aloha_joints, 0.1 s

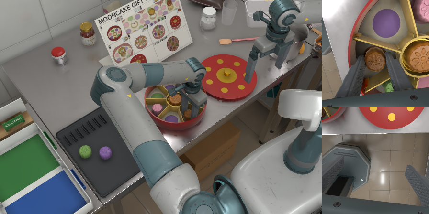R joints 109 59 -88 130 -71 97 -107, 440 -283 248, 0 0 -100, 0 -100 0, 128. L joints 97 7 -114 98 -86 66 8, 541 -49 25, 0 0 -100, 99 16 0, 42. Torso joints 709. Camera -117 444 1159, 53 -29 -80, -49 -87 0
[1.701, 0.122, -1.982, 1.712, -1.495, 1.160, 0.142, 0.33, 1.895, 1.026, -1.533, 2.269, -1.239, 1.700, -1.873, 1.00, 0.709]

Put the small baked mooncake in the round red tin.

[1.701, 0.121, -1.982, 1.712, -1.494, 1.161, 0.146, 0.30, 1.895, 1.026, -1.533, 2.269, -1.239, 1.700, -1.873, 1.00, 0.709]
